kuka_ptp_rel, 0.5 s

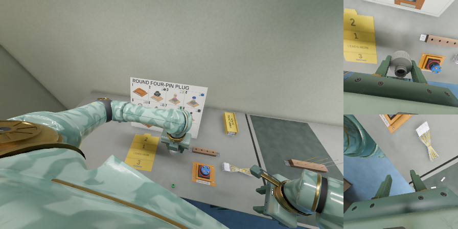R joints 14 39 -31 139 154 160 81, 280 -217 131, 0 0 -100, 100 -9 0, 50. L joints 52 36 -74 127 100 -125 139, 313 124 119, -1 1 -100, 22 -98 -1, 51. Torso joints 389. Base. Head 28 50. Camera 116 36 621, 56 30 -77, 47 -88 0

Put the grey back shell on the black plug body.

R: PTP_REL {A1 0.24, A2 0.10, A3 -0.14, A4 0.13, A5 0.00, A6 0.23, A7 0.06}
L: PTP_REL {A1 3.77, A2 -20.98, A3 -5.86, A4 -14.33, A5 -0.53, A6 -1.67, A7 21.15}
L: GRIP(41.0)
